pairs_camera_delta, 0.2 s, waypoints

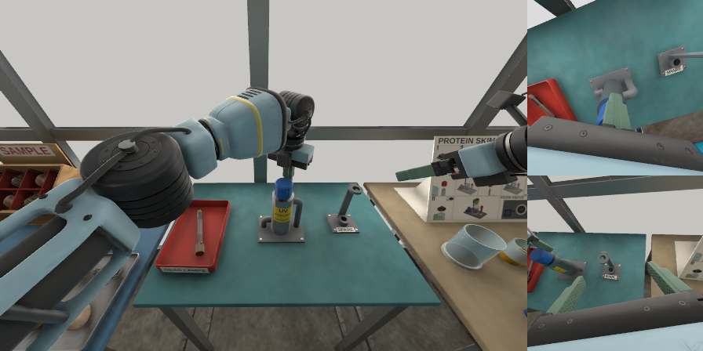R 352 -11 387, -22 19 96, 95 -19 26, 110. L 72 15 521, 4 77 63, 85 31 -42, 0. Base. Head 2 36. Camera 506, 0 -81 -59

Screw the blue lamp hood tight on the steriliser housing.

R: position x=-1 y=+0 z=-3 rotation rx=+0.1 ry=-0.6 rz=+0.1 | L: position x=-1 y=+3 z=-7 rotation rx=-0.5 ry=+0.1 rz=+0.4 grip=+40 | base forward=+0 left=-1 turn_left=+0.0 | head pan=+0.5 tilt=+0.0
